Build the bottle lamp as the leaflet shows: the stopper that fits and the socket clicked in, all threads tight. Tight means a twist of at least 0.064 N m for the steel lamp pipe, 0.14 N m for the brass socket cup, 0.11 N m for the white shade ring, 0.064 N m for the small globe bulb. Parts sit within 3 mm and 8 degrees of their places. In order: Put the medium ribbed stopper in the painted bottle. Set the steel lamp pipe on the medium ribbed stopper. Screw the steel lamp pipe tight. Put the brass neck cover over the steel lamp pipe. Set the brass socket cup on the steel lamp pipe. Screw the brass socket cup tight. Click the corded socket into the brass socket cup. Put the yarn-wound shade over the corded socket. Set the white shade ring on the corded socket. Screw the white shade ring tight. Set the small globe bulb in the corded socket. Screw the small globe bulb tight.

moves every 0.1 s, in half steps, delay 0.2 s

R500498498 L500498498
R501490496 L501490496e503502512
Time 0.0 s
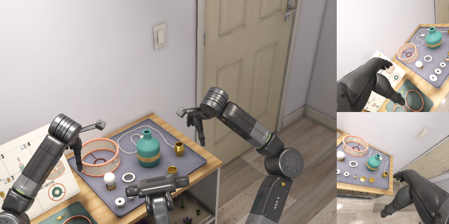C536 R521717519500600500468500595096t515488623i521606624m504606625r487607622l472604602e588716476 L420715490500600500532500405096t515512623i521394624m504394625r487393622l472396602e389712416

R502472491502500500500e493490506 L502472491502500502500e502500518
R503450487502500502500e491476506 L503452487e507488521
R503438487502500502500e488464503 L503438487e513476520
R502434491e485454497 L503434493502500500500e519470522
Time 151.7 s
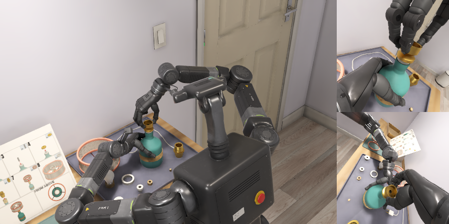C536 R475737562501600500405501470032t515522624i524569625m506569625r490541563l479540557e568708593 L476768563580558515517501401096t515513622i523395625m505404626r488405622l472403606e418752457

R502498500498594500500t504529491r500500497l500501498
R500498500500578500500
R500498502500566500500r500501497l500501498e468458476 Lt498494501i497507502r499502500
R502498502500562500500t506530491l500501498
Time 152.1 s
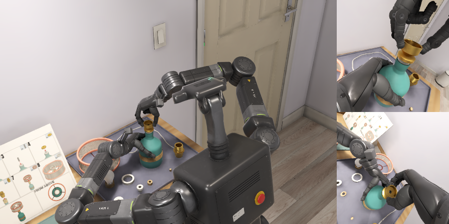C536 R475737562500600500407500535032t513522624i525567625m507569626r490540560l479540554e570697590 L476768563580558515517501401096t515513622i523395625m505404626r488404622l472403606e418752457

R504498499500562500500
R502498500500564500500t507530491r500501498l500501498
R502498500500562500500e454468469
R502498502500562500500
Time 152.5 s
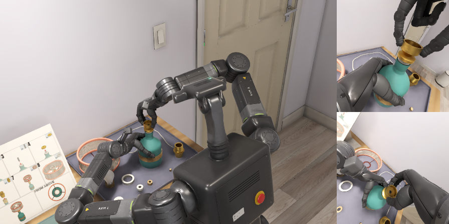C536 R475737562500600500429500571032t513522624i525567625m508569626r490541557l478541552e563689585 L476768563580558515517502401096t515512622i523396625m505404626r487405622l472403606e418752457

R504498501500562500500
R504498499500562502500t508531490r499501500 Lt500495501i497506502m500503500r500501501
R504498499500562502500e453482465
R504498499500562500500
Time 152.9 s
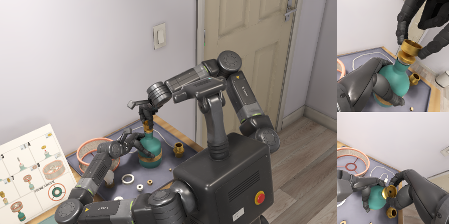C536 R475737562500600500464500593032t513522624i525567625m508569626r490542556l478542551e554684579 L476768563580558515517502401096t514512622i523396625m504404626r487404622l472403606e418752457

R504498499500562500500e455486465
R504498499500562500500e458478458
R504498499500562500500e461474453 Lt502496501i496506501
R504498499500562500500e464472449
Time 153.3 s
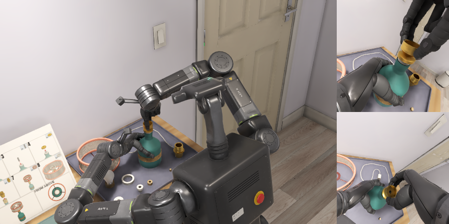C536 R475737562500600500510500600032t514522624i525567625m508569626r490543556l478542551e544680571 L475768563580558515517502401096t513512622i523396625m504403626r487403622l472403606e418752457

R504498499500562500500e462480451
R504498499500560500500e467482452 Lt503496501i498503501m500505500
R504498499498542500500
R504498499498520500500t509531490i496484495m498482492e488494482
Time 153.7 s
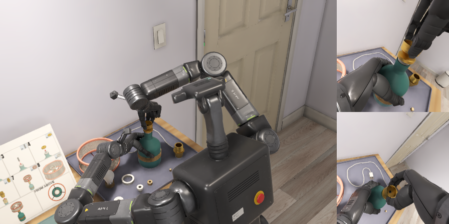C536 R475737562500600500545500589032t514522624i525567625m508569626r490543556l478542551e539676564 L475768563580558515517502401096t514511622i521398625m505403626r487403622l472403606e418752457

hold
hold
R504498499500500500500
R504498499500498500500t504519495i498490497m499490496
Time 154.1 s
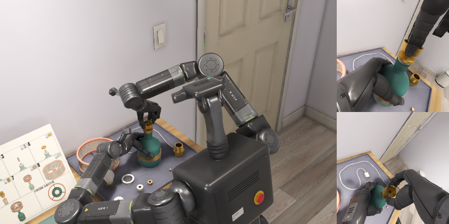C536 R475737562500600500557500582032t515521624i524568625m507568625r490543556l478542551e536674559 L475768563580558515517502401096t514511622i521396625m505403626r487403622l472403606e418752457

R504498499500490500500t500503500i500498500m500498500
R504498499500486500500t500499500i500501500m500501500
Rt500499500i500501500m500501500
R504498499t500499500i500502500m500502500
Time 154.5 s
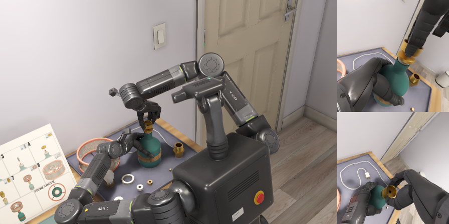C536 R475737562500600500554500584034t516520625i525569626m507569626r490543556l478542551e536674559 L475768563580558515517502401096t514511622i521396625m505403626r487403622l472403606e418752457

Rt499498500i500502500m500502500
Rt499494500i499507500m500507500r500499502l500499502
Rt499497500i499508500r501497504l500499503
Ri499505500r500498506l501498506
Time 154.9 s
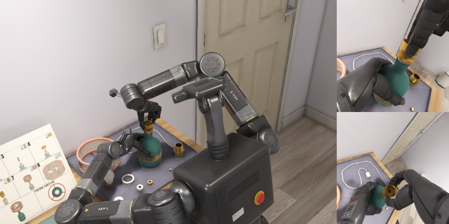C536 R475737562500600500552500586039t515518625i525572626m507572626r490543556l478542551e537674560 L475769563580558516517502402096t516511622i521396625m504403625r487403622l472403606e418752457

R502498502500496500500t500501500i500501500r500499504l501499504 Li499505502m499504501
R500498502500466500500i500499500
R500498502500426502500r500500502l500500502 Lt498496501r500501500
R502498502500398502500r500500502e569492542 Li499507502
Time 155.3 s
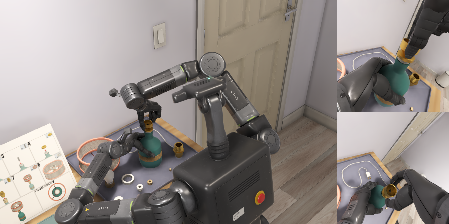C536 R475737562500600500550500587047t515516625i524578626m507577626r490540562l478540556e537674560 L476768563580558515517502402096t517511622i521395624m504404626r487404622l472403606e418752457

R504498501500388502500r500500502
R502498500500390500500r500500502l500500501
R500498500500390500500r500500502e581526562
R500498500500390500500l501500501
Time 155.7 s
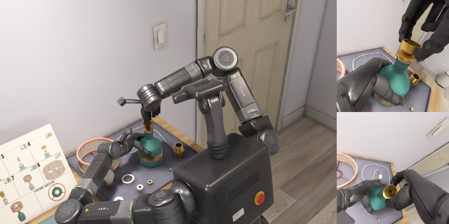C536 R475737562500600500485500599047t515516625i524577626m507578626r490540564l478540558e549673567 L476768562580558515517502402096t517513622i522395624m504404626r487404622l472403606e418752457

R502496502500392502500 Lt497495501r500499499
R504498501500424502500
R503498503500464502500l500499501
Lt496495501m500503500r500501500
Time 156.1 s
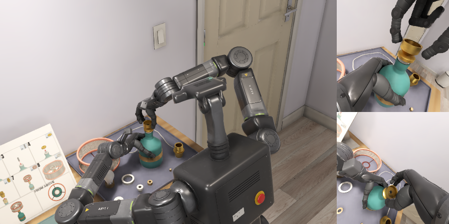C536 R475737562500600500423500563047t515516625i524577626m507578626r490540566l479540559e564680580 L476768563580558515517502402096t517513622i522395624m504404626r487404622l472403606e418752457

Rt500502500i500498500m499497500
Rt500505500i500494500m499494500
R502500500t500505500m500494500
Rt500505500i500494500m500494500e499494496
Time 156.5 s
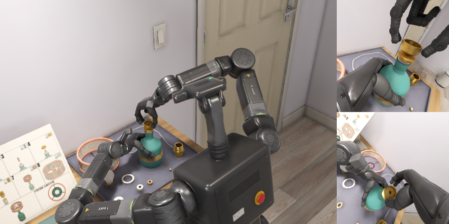C536 R475737562500600500418500557044t515517625i524576626m506576626r490540566l479539560e567684583 L476768563580558515517502402096t515513622i522395624m504404626r487404622l472403606e418752457

Rt500499500i500494500m500494500
Ri500494500m500498500
Rt500504499i499498499m500497498
Rt501519496i499495498m500493497r500500498l500500498
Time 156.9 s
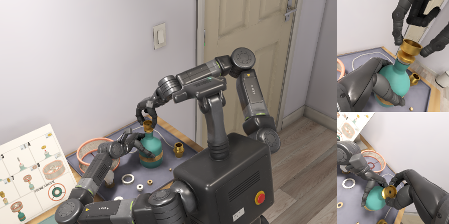C536 R475737562500600500418500557036t515518625i524569626m506569626r490540566l479539560e567683582 L476768562580558515517502402096t515513622i522395624m504404626r487404622l472403606e418752457

Rt503530492i498489496m500488495r500500497l501500497
Rt503534490i498485496m499485495r500500497
Rt503532490m499485494r500500497l501501497
Rm499484494r500500497
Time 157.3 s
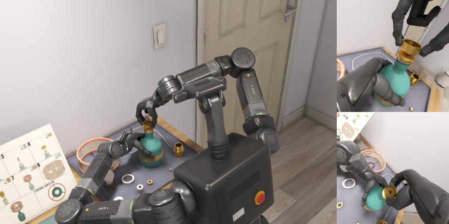C536 R475737562500600500418500557032t515521624i524568625m506569625r490540564l479539557e567683582 L476768563580558515517502402096t515513622i522395624m504404626r487404622l472403606e418752457

Rr500500497l500500498
Rt504531490r500500497l500500498
hold
Ri498484495r500501497l500501498
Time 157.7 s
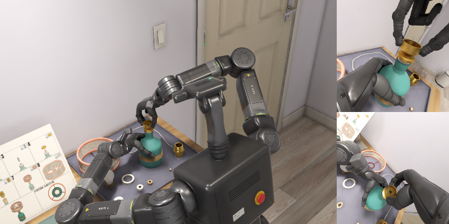C536 R475737562500600500418500557032t514522624i524568625m505569625r490540560l479540555e567683582 L476768563580558515517502402096t515513622i522395624m504404626r487404622l472403606e418752457

hold
hold
R502502500500532500500r500501499l500501499
R502506500500558500500
R500506500500550500500
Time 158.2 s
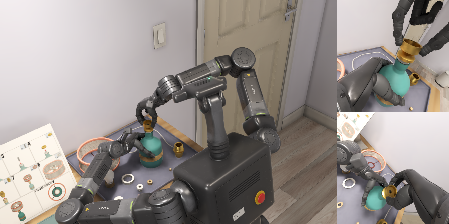C536 R475737562500600500418500557032t514522624i524568625m505569625r490541557l478540552e567683582 L476768563580558515517502401096t515513622i522395625m504404626r487404622l472403606e418752457

Rt507532490i498487496r499501499l500501499 Lt499494501i498508502
hold
hold
Rt510532490r500501500
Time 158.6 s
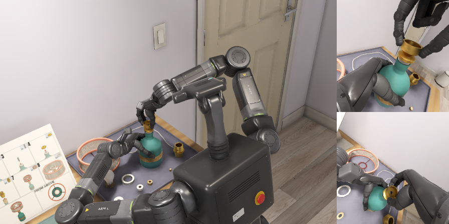C536 R474737562499600500436500577031t510521624i524565625m506569625r490542557l478542551e562679578 L476768562580558515517502401096t515513622i522395625m504404626r487404622l472403606e418752457

R504506501500510500500
R504506501500522498500e482486484
R504504501500526498500
Rt510533490
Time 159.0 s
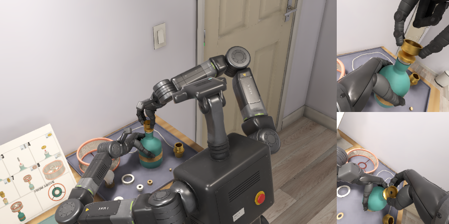C536 R474737562499600500437499578031t512521624i525565625m506569625r490543556l478542551e562679578 L476768562580558514517501401096t516513622i522396625m504405626r487404622l472403606e418752457

R502504502500508500500
hold
Rt510533489
R504504501500504500500
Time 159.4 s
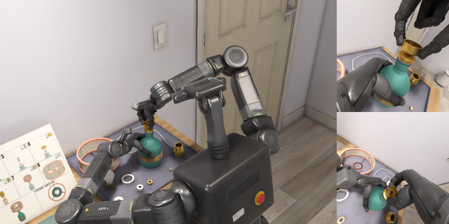C536 R474737562499600500446499584031t512521624i524565625m506569625r490543556l478542551e559677576 L476768562580558514516501401096t515513622i522396625m504405626r487404622l472403606e418752457

R504504501498516500500
R504504501498526498500
R502504502500522498500
hold
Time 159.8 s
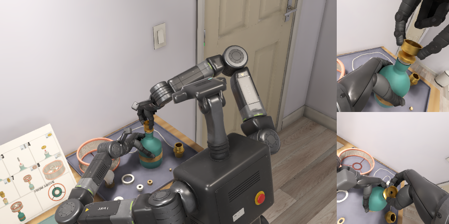C536 R474738562499600500448499586031t513521624i524565625m506569625r490543556l478542551e559677575 L476768562580558514516502401096t515513622i522396625m504405626r487404622l472403606e418752457

hold
hold
R505504503498516500500t510533489
R502504502498528500500
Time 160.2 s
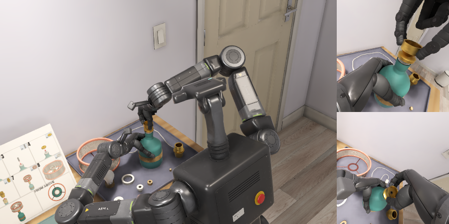C536 R474738562500600501456499590031t514521624i524565625m506569625r490543556l478542551e556676574 L476768562580558514516502401096t515513622i522396625m504405626r487404622l472403606e418752457

R502504502500526500500
R502504502500512498500
R504504501
hold
